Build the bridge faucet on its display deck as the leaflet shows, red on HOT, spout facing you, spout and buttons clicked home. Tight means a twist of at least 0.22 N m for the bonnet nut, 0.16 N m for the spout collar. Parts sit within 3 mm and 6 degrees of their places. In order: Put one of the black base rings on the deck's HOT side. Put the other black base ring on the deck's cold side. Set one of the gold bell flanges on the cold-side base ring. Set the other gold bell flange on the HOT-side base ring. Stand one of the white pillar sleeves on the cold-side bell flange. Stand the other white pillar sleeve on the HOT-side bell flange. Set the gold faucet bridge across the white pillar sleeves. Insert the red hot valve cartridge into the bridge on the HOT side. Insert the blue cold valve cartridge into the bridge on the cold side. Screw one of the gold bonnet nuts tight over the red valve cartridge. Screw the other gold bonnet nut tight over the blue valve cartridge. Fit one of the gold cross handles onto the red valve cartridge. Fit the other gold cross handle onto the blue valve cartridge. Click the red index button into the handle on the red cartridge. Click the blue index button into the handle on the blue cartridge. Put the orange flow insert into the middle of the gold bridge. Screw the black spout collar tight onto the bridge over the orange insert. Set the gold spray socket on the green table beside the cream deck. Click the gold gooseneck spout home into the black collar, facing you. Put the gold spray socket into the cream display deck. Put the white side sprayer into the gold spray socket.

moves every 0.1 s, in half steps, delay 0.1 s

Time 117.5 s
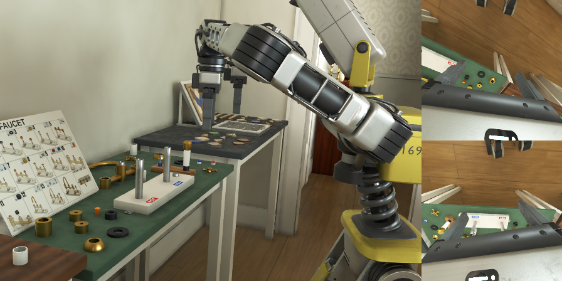C511 R520539581500600500494500400110e564496636 L499540519500600500494500400110e520495450

hold
B500500497
B501500491
B503500482
B504500472
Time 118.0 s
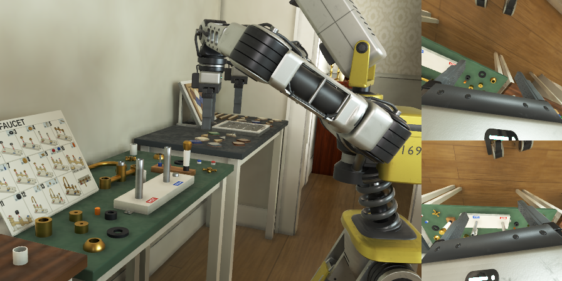C511 R521539583500600500491500400110e567496637 L499540521500600500491500400110e518495453

B505500462
R502500501 L500500503 B506500454
B507500447
B508499440
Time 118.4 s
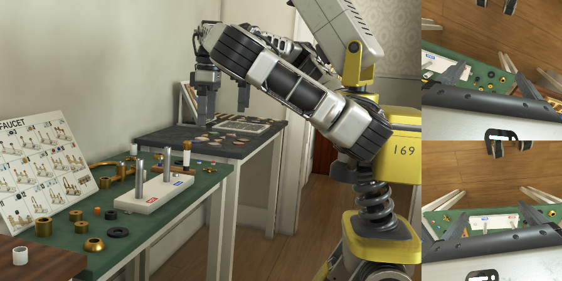C511 R528539593500600500478500403110e580496641 L497540535500600500478500402110e507495465

R502500501 B509499434
B509499429
B510499425
B510499421
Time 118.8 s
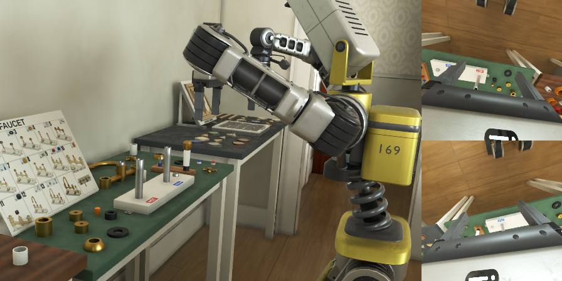C511 R541539608500600500458500409110e603497643 L499540558500600500458500409110e494495486

B511500419
L502500501 B511500419
R500500500 B511499419
B510499420
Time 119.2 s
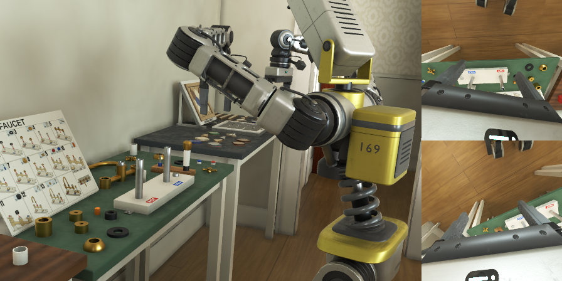C511 R559539620500600500437500423110e628497640 L507540582500600500437500422110e484495514

B510499423
B510499427
B509499431
B508500436
